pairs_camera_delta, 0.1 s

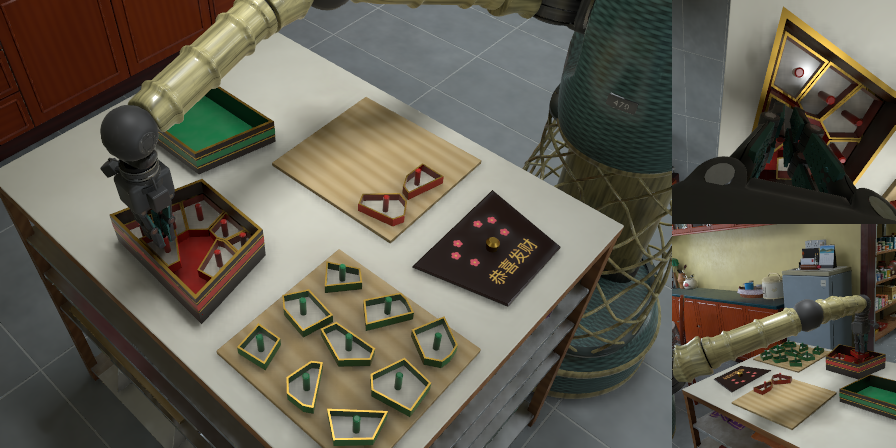R -320 12 1278, 1 67 75, 71 -53 47, 11. Base. Camera 1049, 0 -67 -74

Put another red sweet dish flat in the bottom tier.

position x=-1 y=+3 z=+4 grip=-11 | base forward=+0 left=+0 turn_left=+0.0
